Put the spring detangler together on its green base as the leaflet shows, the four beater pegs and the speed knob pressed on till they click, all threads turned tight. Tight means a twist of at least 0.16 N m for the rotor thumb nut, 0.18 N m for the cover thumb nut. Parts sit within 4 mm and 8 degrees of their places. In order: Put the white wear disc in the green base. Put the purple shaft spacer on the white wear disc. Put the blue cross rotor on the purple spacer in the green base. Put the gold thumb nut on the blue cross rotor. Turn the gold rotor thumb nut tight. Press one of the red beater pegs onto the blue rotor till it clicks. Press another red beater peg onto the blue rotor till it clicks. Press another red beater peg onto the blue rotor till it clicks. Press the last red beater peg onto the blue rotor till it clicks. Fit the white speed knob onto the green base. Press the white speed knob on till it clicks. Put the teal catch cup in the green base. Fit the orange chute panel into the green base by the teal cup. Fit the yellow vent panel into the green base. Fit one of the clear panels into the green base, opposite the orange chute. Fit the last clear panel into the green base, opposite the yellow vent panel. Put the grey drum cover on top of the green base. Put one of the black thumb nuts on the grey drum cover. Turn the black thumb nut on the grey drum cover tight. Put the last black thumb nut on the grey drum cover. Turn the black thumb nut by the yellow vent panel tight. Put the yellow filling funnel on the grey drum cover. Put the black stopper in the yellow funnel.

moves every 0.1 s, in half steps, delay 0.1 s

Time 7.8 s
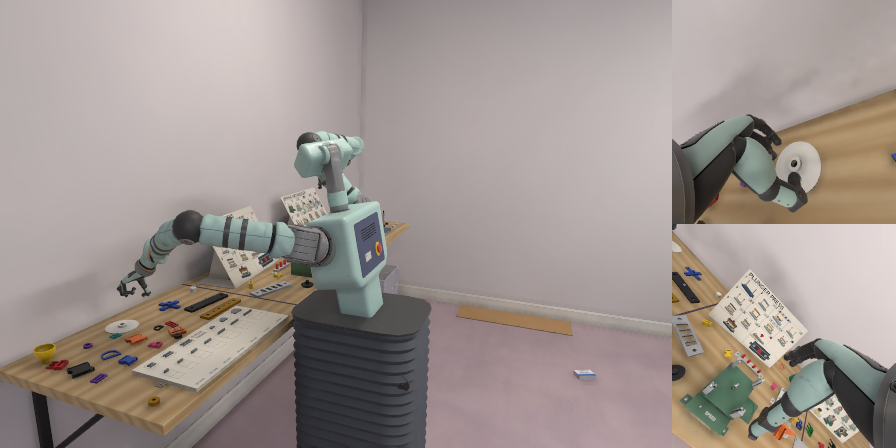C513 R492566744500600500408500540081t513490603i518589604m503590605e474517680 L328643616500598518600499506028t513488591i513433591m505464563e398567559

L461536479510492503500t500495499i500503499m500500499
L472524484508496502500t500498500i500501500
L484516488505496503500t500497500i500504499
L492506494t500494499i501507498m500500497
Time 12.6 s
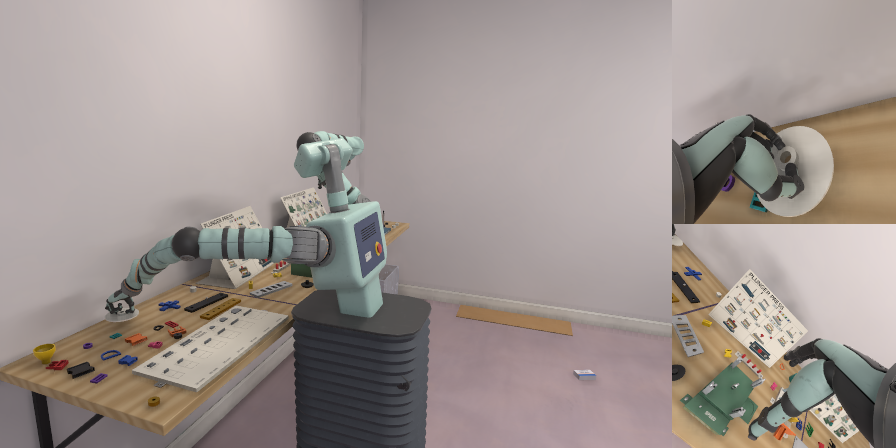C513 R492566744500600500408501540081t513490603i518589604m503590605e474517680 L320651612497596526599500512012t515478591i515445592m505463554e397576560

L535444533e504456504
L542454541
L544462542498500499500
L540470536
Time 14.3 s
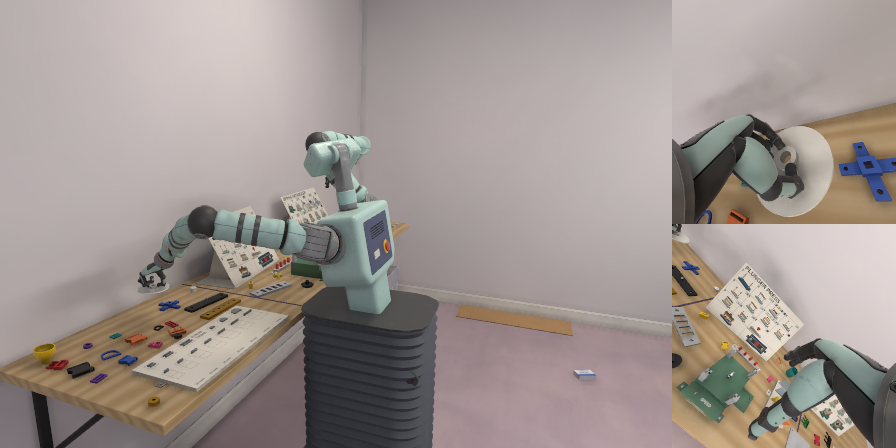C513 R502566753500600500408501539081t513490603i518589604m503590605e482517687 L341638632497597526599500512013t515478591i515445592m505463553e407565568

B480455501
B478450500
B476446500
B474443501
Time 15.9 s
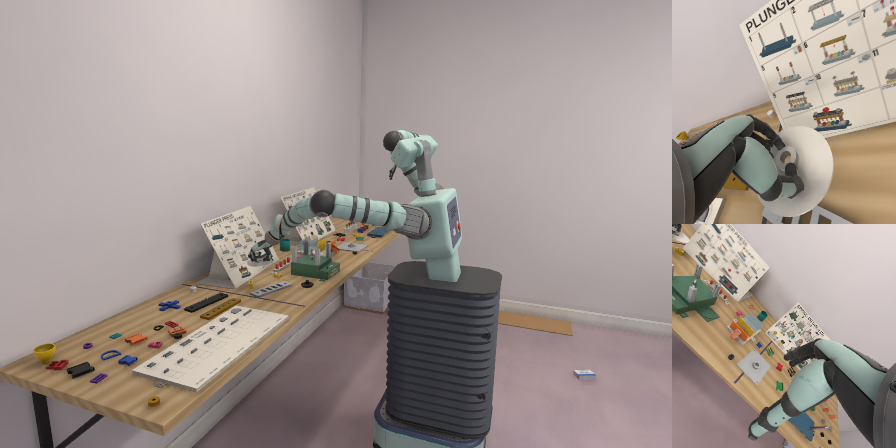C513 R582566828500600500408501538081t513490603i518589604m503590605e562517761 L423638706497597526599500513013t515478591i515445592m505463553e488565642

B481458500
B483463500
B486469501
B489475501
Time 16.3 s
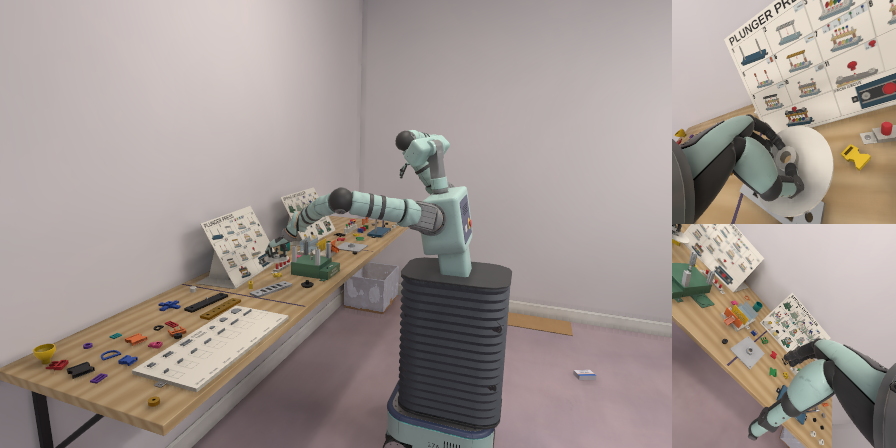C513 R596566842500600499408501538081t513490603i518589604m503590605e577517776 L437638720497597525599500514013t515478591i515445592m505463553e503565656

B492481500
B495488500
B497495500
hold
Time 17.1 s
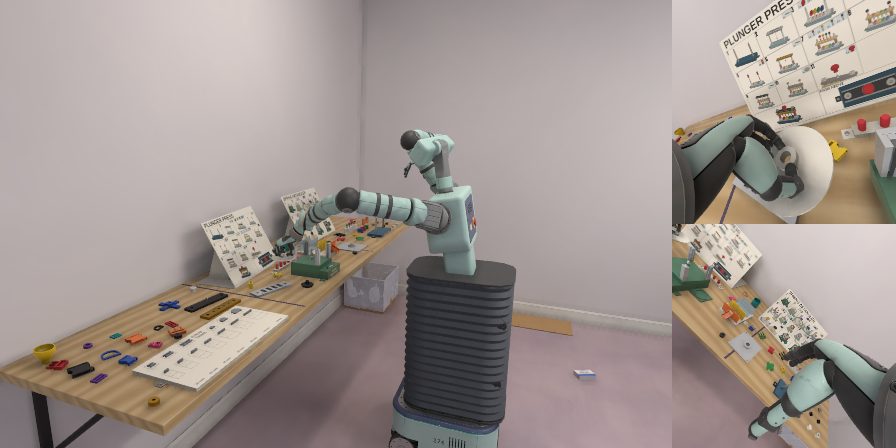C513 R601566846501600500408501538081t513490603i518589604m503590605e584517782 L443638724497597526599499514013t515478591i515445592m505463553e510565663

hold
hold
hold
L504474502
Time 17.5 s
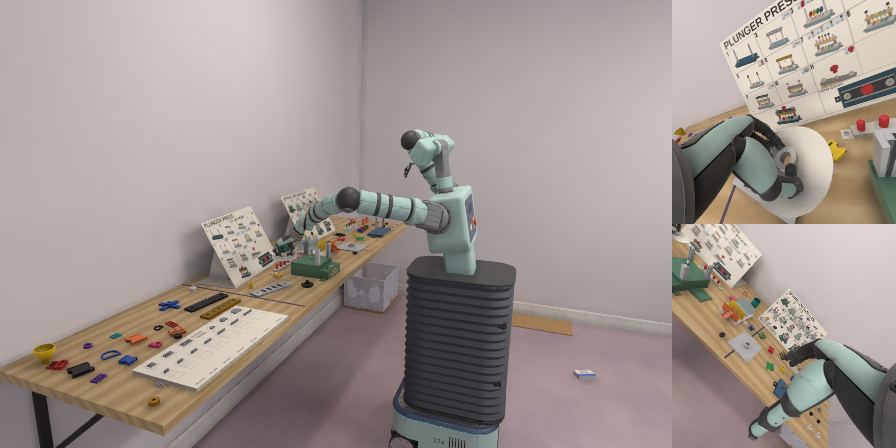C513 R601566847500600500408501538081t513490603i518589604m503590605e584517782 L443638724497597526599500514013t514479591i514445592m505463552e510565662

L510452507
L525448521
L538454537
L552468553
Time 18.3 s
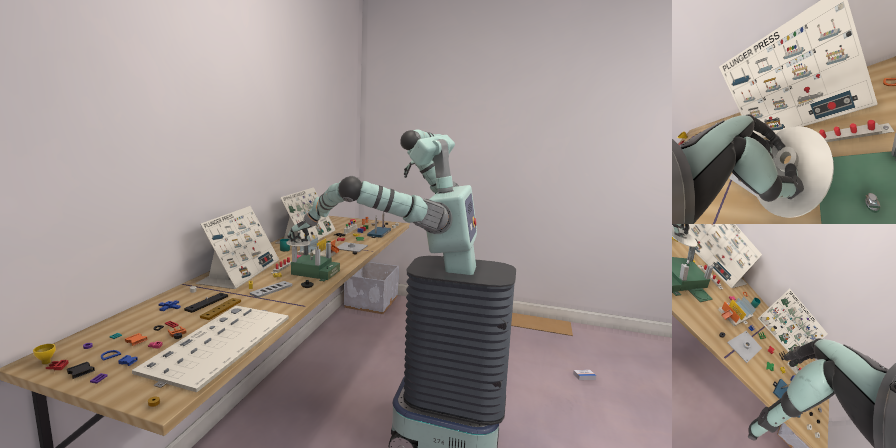C513 R601566847500600500408501538081t513490603i518589604m503590605e584517782 L459626742497597526599500513013t514479591i514445592m505463552e512556668

L558504558
L543524544500502500500
L530542530
L517544515
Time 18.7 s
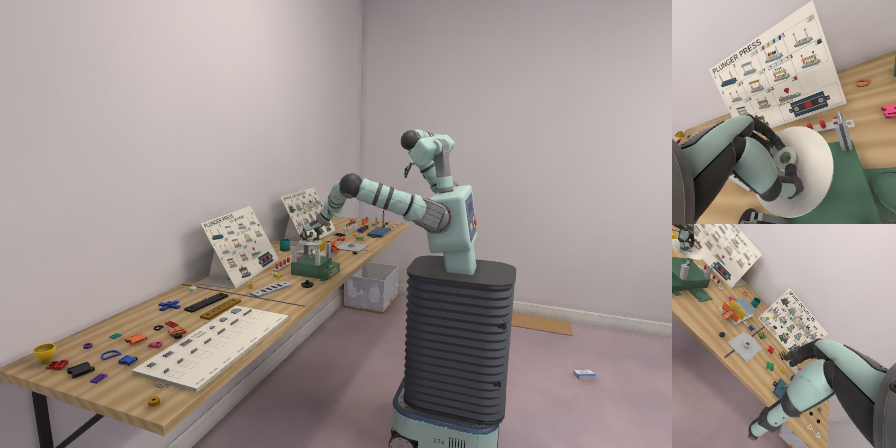C513 R601566847500600500408501538081t513490603i518589604m503590605e584517782 L470630754497597526599500512013t514479591i514445592m505463552e513555679

L507532504
L504516497
hold
hold
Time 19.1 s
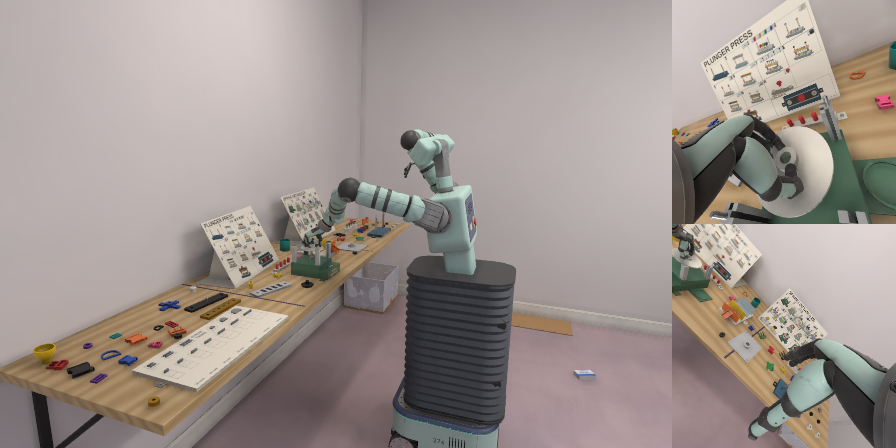C513 R601566847500600500408501538081t513490603i518589604m503590605e584517782 L472637755497597526599500512013t514479591i514445592m505463552e512559682

hold
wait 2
L501496498
L499496497
hold
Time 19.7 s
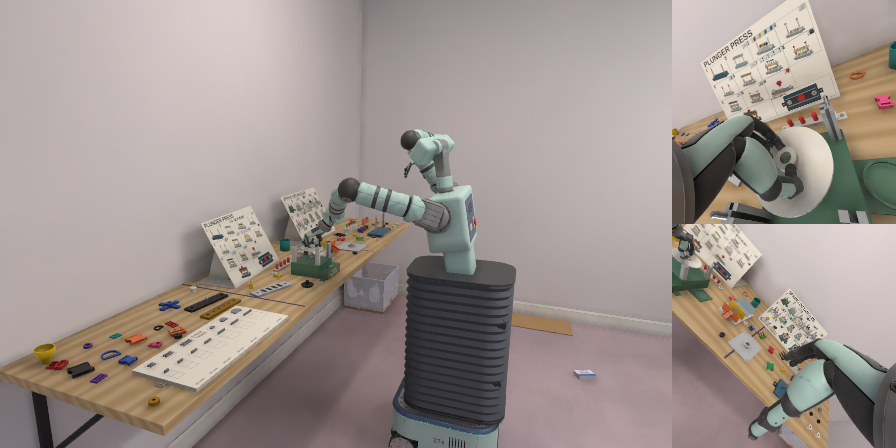C513 R601566847500600500408501538081t513490603i518589604m503590605e584517782 L471637755497597526599500512013t514479591i514445592m505463552e512559682

hold
hold
L501498498501500498500
L499500502504500497500
L497500501505500498500
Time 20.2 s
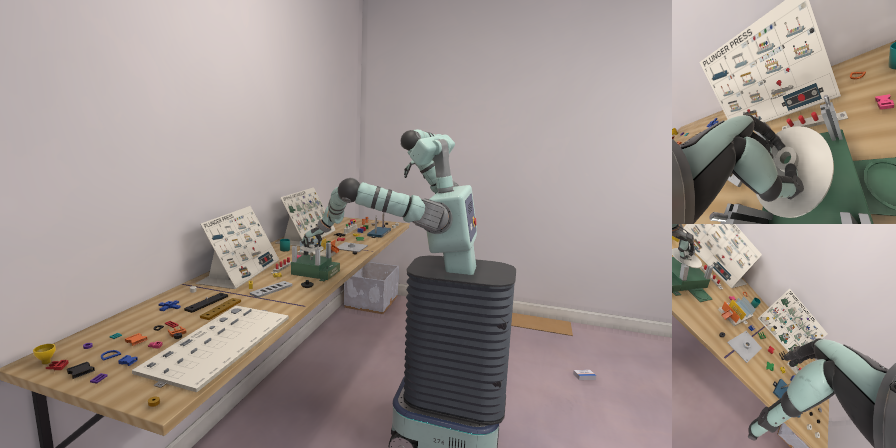C513 R601566847500600500408501538081t513490603i518589604m503590605e584517782 L471637755498596526599499512013t514479591i514445592m505463552e512559682

L500502500
L501504498501500498500
L503504499
L503506499
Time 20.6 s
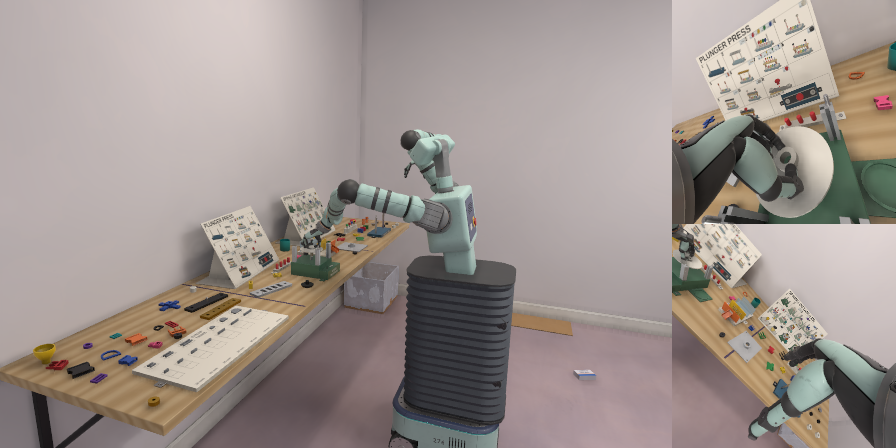C513 R601566847500600500408501538081t513490603i518589604m503590605e584517782 L471638755499596528599497512013t514479591i514445592m505463552e511561681

L501508498
L501508498
L503506499
L504506497
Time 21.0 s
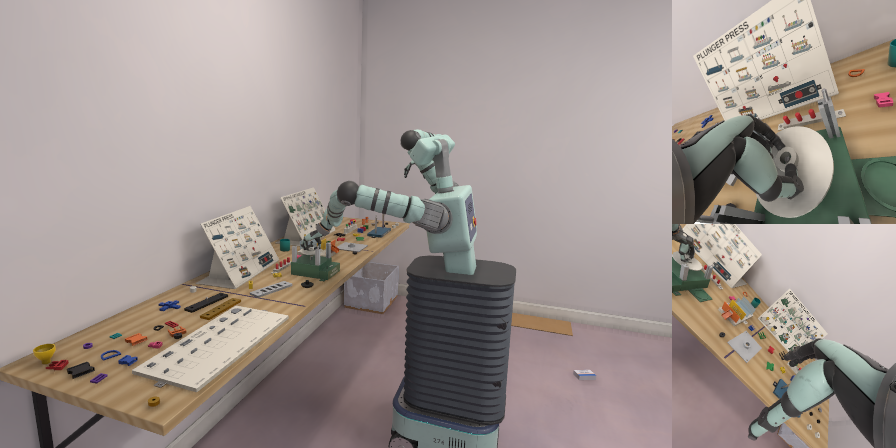C513 R601566847500600500408501538081t513490603i518589604m503590605e584517782 L471640755499596528599497512013t514479591i514445592m505463552e511562682

L504508497
L503508499e500504509
L501506498
L501506498
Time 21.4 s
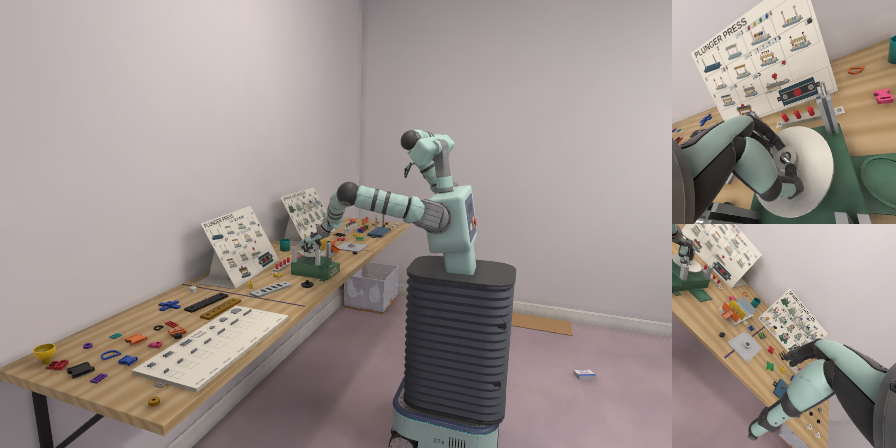C513 R601566847500600500408501538081t513490603i518589604m503590605e584517782 L471643755499596528599497512013t514479591i514445592m505463552e511563683

L501508498
L503508499
L503506499
L501506498
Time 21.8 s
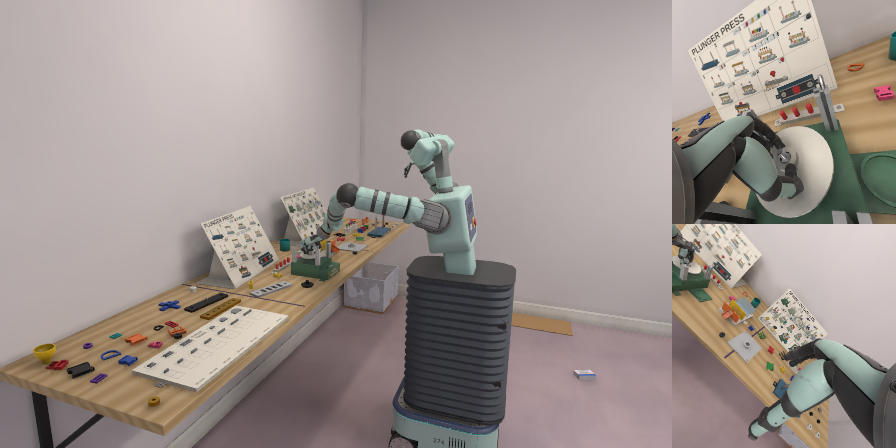C513 R601566847500600500408501538081t513490603i518589604m503590605e584517782 L471645755499596528599497512013t514479591i514445592m505463552e511564683

L501508498
L501508498
L502508496
L502508496
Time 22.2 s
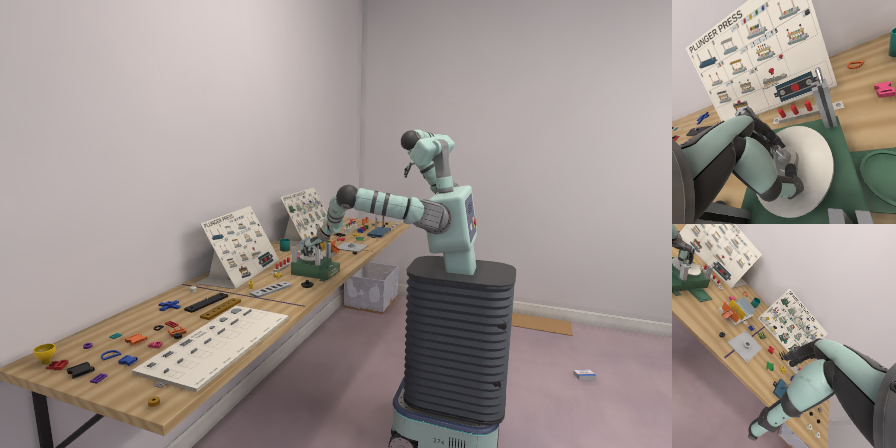C513 R601566847500600500408501538081t513490603i518589604m503590605e584517782 L471648755499596528599497512013t514479591i514445592m505463552e510566684

L501508498
L501506498
L503506499
L503504499
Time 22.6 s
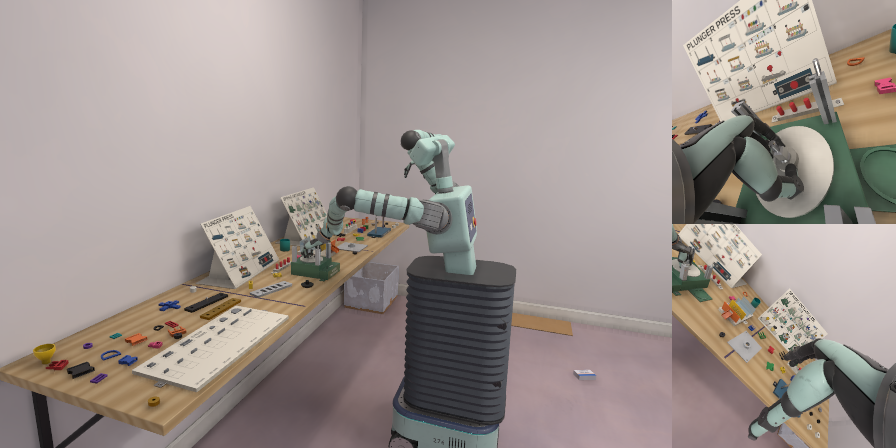C513 R601566847500600500408501538081t513490603i518589604m503590605e584517782 L471650755499596528599497512013t514479591i514445591m505463552e510567684

hold
L502500496
hold
hold
L501496498
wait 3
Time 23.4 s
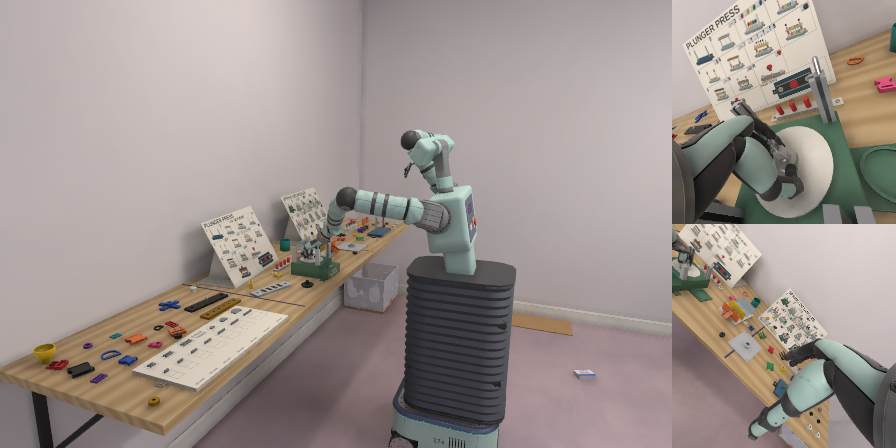C513 R601566847500600500408501538081t513490603i518589604m503590605e584517782 L471650755499596528599497512013t514479591i514445591m505463552e510568684

Lt500496498i501505498
Lt500499500i500501500
Lt500501500i500499500
L501498498t500502500i500498500
Lt500503500i500498500
Lt499503500i499497500
Lt499506500i499494500m500501503
Lt499504499m500501505
Lt500502499
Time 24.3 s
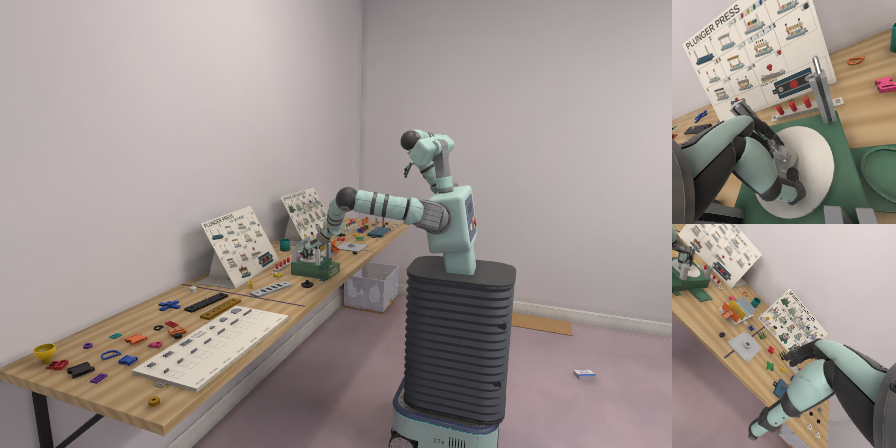C513 R601566847500600500408501538081t513490603i518589604m503590605e584517782 L471650755499596528599497512021t514485591i514439592m505463554e510568684

Lt500499499m500500505
L503490499m500500505
L503472499m500500505
L503448499
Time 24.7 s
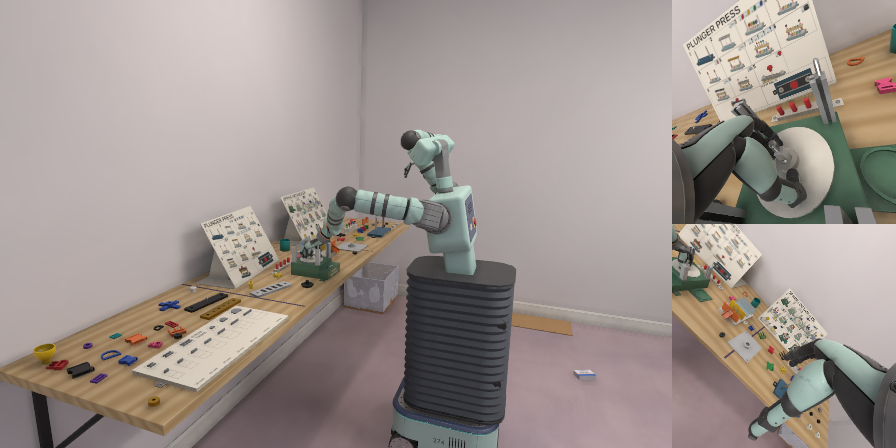C513 R601566847500600500408501538081t513490603i518589604m503590605e584517782 L471649755499596528599497512022t514485590i513437592m505464560e510568684

L503424499
L500412496
L492414489500504500500
L480430477500510500500t500501500i500499500e505468467
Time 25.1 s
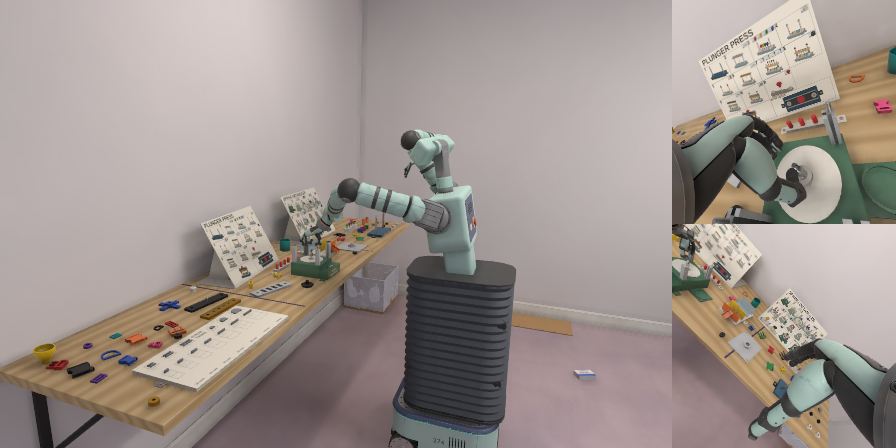C513 R601566847500600500408501538081t513490603i518589604m503590605e584517782 L470633755499596528599498512022t514485590i513437592m505464562e512559680

L464462460499520502500e501488453
L451492446497526501500e495514446
L443518440497528501500
L442530442499526502500
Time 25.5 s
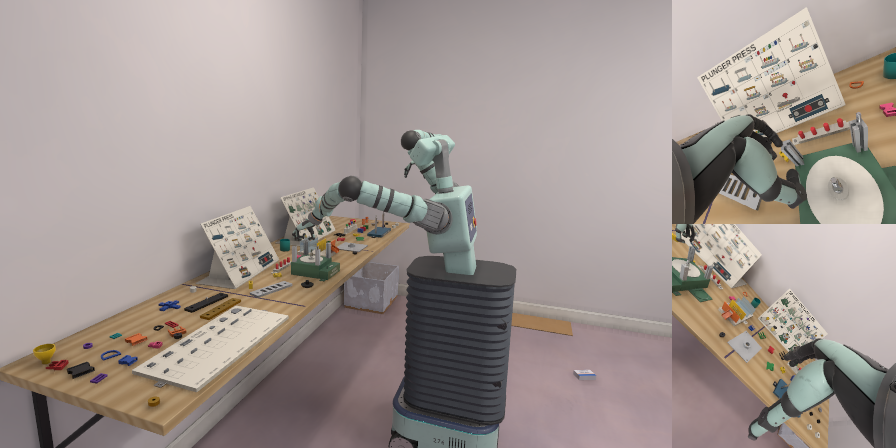C513 R601566847500600500408501538081t513490603i518589604m503590605e584517782 L460628744503596527600498493023t513485590i513436592m505464562e512558667

L450532448499524502500
L461526456499520502500
L473518469501516503500
L484510479501510503500
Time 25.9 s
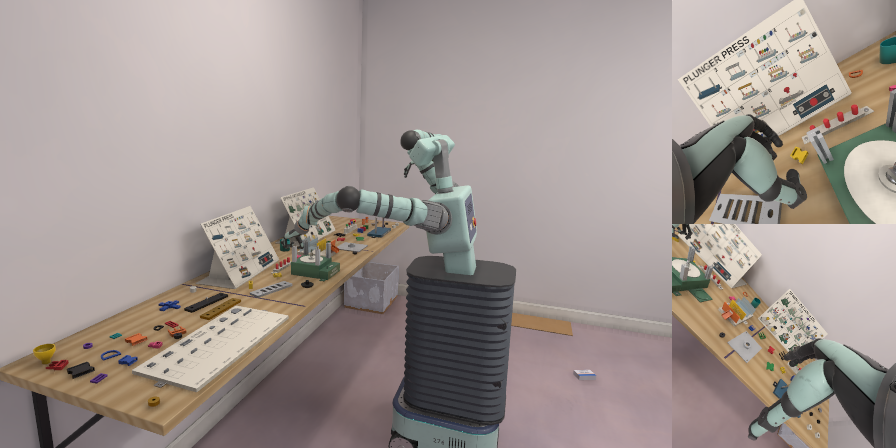C513 R601566847500600500408501538081t513490603i518589604m503590605e584517782 L451634735507597525598499479023t513485590i513436592m505464562e511564662

L494502490500504500500
L501498498
hold
hold
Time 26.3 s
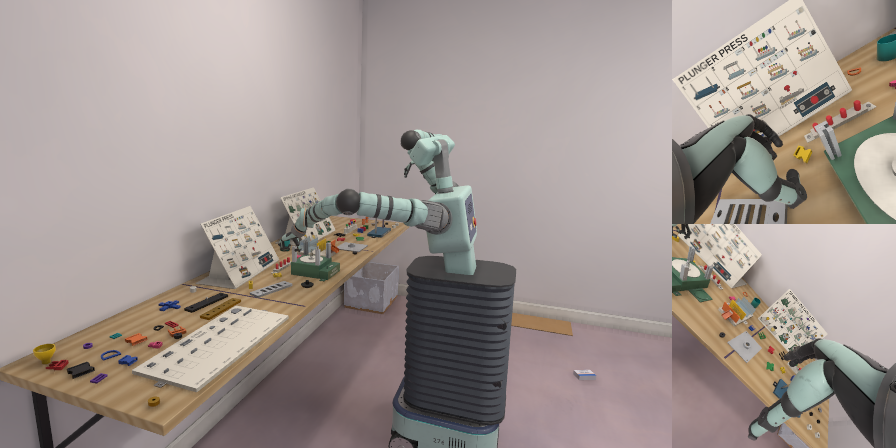C513 R601566847500600500408501538081t513490603i518589604m503590605e584517782 L449635734507596525597499476023t513485590i513436592m505464562e510566660

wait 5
R504500500500502500500
R510502503497506496500
R514506507496510494500
R518510509495514493500
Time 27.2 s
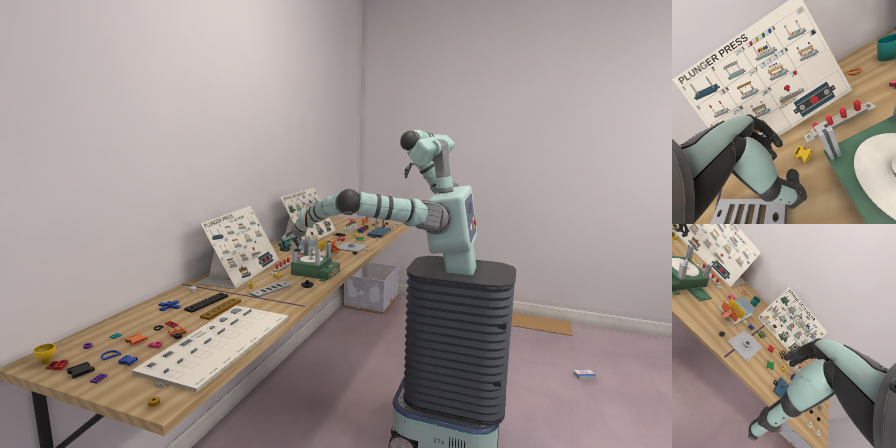C513 R602567847502600499408502540081t513490603i518589604m503590605e583518783 L449635734507596525597499476023t513485590i513436592m505464562e510566660

R523512512494520490500
R530514512494524486500
R536516513493528483500e463542539
R542516514492534480500e459552547
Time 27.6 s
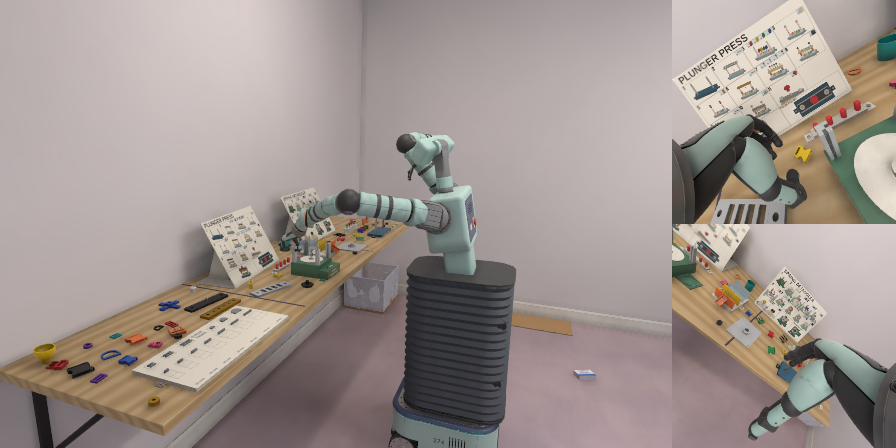C513 R607570849509599494415511552081t513490603i518589604m503590605e579522788 L449635734507596525597499476023t513485590i513436592m505464562e510566660

R547516514491538478500e461558552
R551514514492542476500e461564552
R556512512494546472500e463572556 L504496500
R561508508498550468500e467582557 L504498500
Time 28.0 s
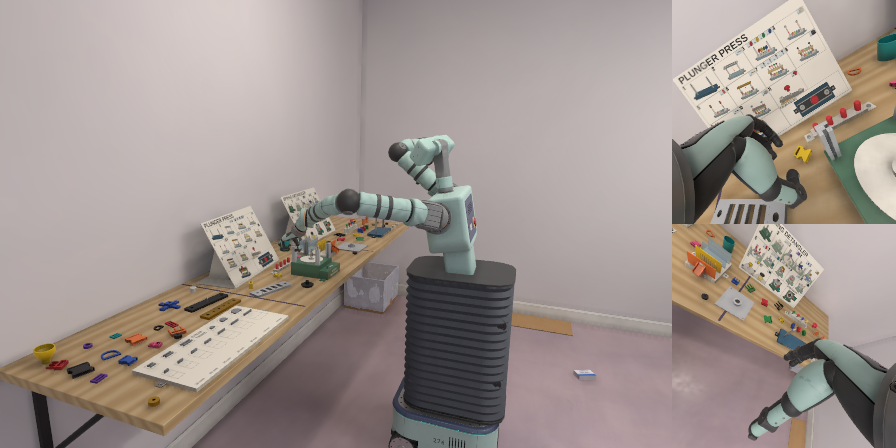C513 R617573852521596483437527573081t513490603i518589604m503590605e571533799 L449635734507596525597499476023t513485590i513436592m505464562e510566660

R563500504500552464500e470594561
R562494502503556462500e479604565 Le498506504
R561486499507558459500e487614567
R557478497512558454500e499616564
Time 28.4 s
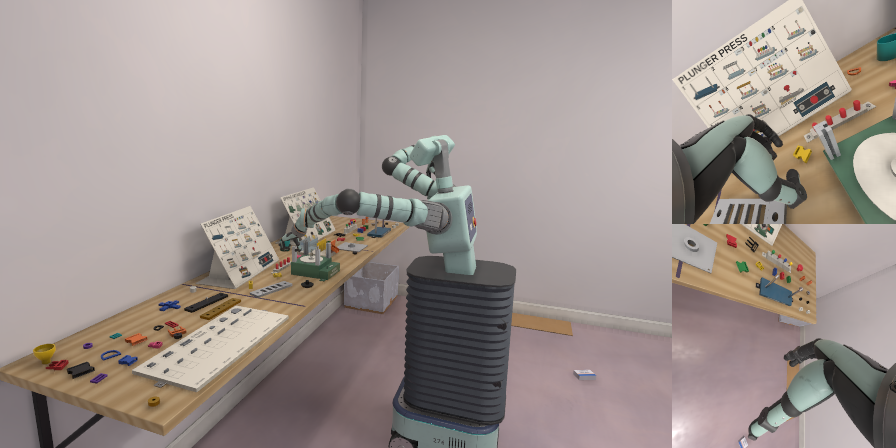C513 R632574853538587470486538591081t513490603i518589604m503590605e566558816 L450636734507596525597499476023t513485590i513436592m505464562e510567660

R551470492516558450500e510622561
R542462487520556445500e523628558
R529454487527554442500e539632557
R514450485531550437500e554632554
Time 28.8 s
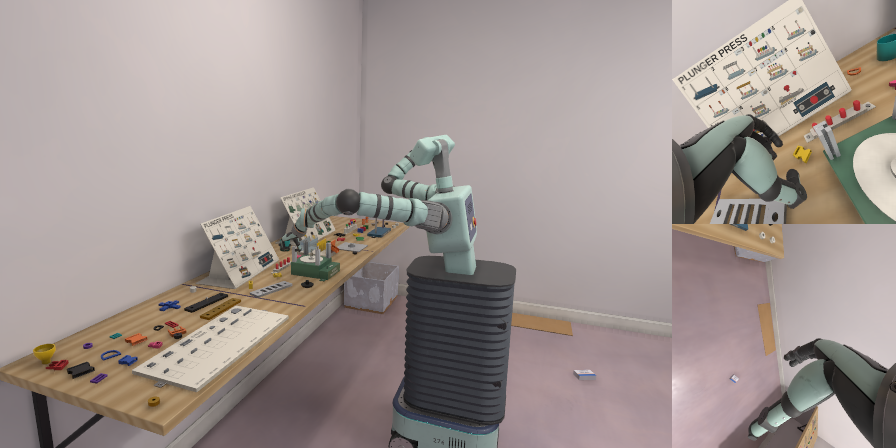C513 R643566851554574461538520590081t513490603i518589604m503590605e571584830 L450636734507596525597499476023t513485590i513436592m505464562e510566660

R498450486536546433500e569630545
R484452488538540427500e585624540
R466450492541532422500e603612536
R444420506544518406500e627580545
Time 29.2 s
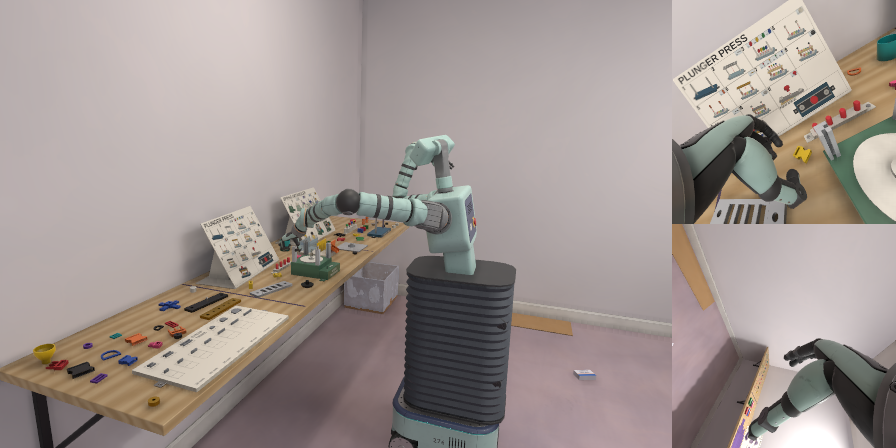C513 R641555849575552458562468571081t513490603i518589604m503590605e590610840 L450636734507596525597499476023t513485590i513436592m505464562e510567660

R421368510529512383500e647526560
R402352460496548369500e658494556
R383400381480610378500e654502532
R348474342490656403500e643518509
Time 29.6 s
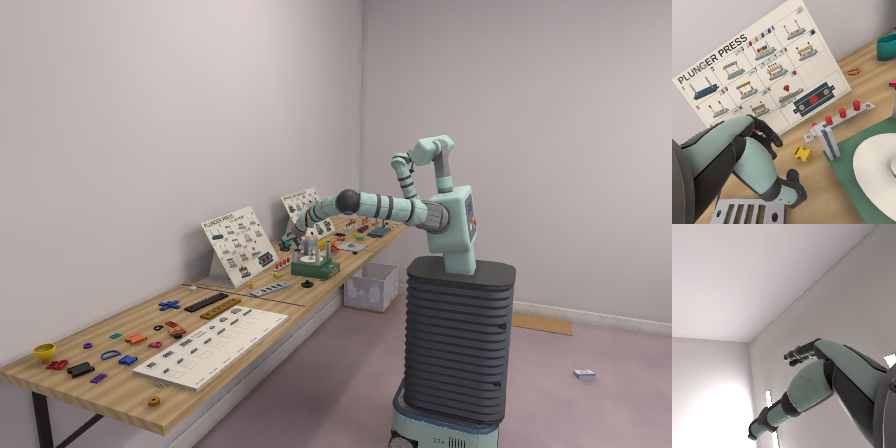C513 R625530846585493447528422556081t513490603i518589604m503590605e614613849 L450636734507596525597499476023t513485590i513436592m505464562e510567660

R307540362511664419500e628516494
R277594414528642418500e607504491
R272642465531608406500e580496491
R291678503520582396500e559490494
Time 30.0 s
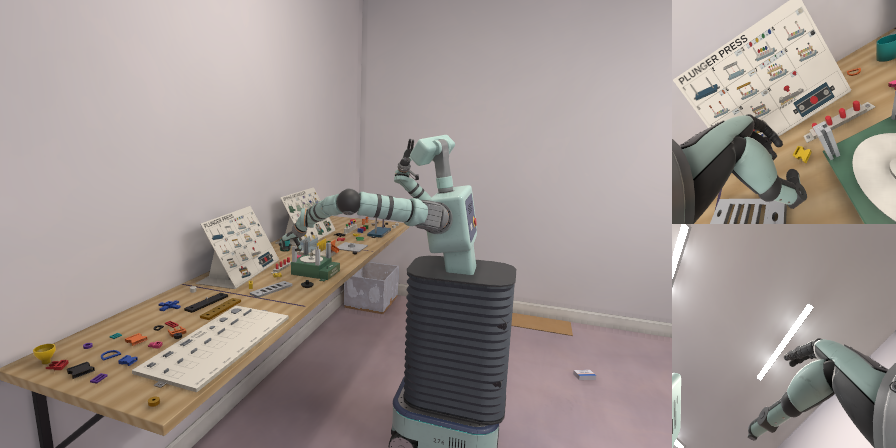C513 R582535817477472407514404525081t513490603i518589604m503590605e641616849 L450635734507596525597499476023t513485590i513436592m505464562e510567660

R329688529509572402500e547484496
R368664541504568419500e523466507
R395606540509560442500e497434523
R418552531515546456500
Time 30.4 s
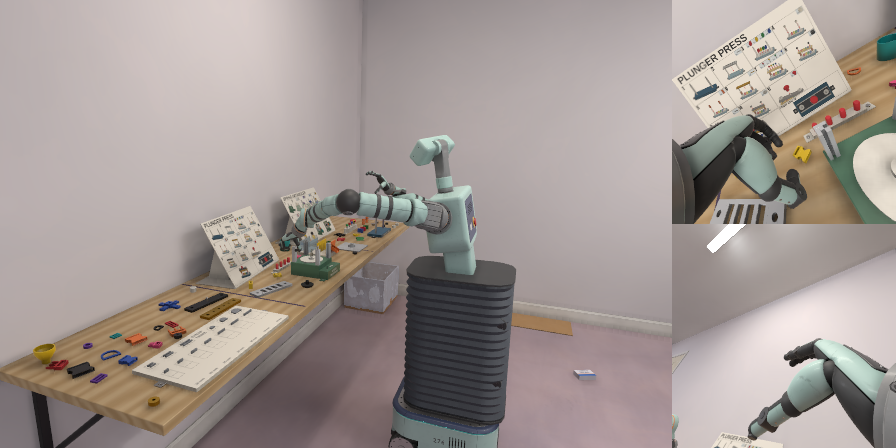C513 R541576822427515433459412525081t513490603i518589604m503590605e650614848 L450636734507596525597499476023t513485590i513436592m505464562e510567660

R437526527520536459500
R454522529525532459500e475406523
R472528533526528457500e479416514
R489534535528524453500e483420507
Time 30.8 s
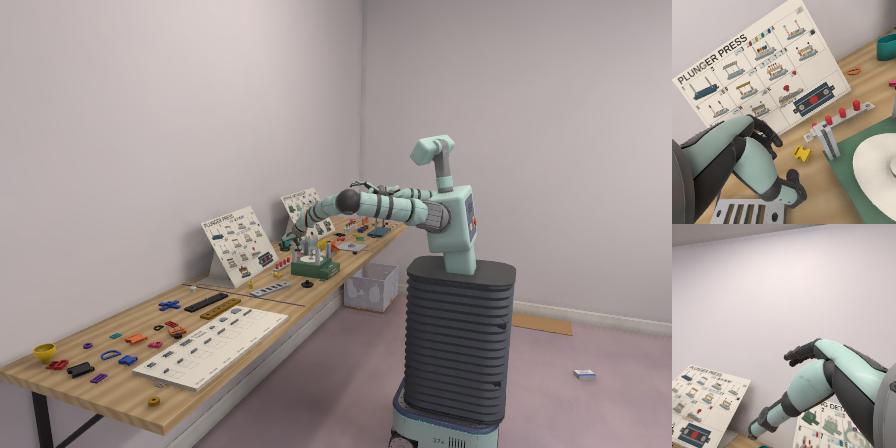C513 R525587830421546459441425529081t513490603i518589604m503590605e645595854 L450636734507596525597499476023t513485590i513436592m505464562e510567660

R505532538528520452500e490422502
R522532538527516451500e496428496
R534532535524512452500e501434494
R541528534520510454500
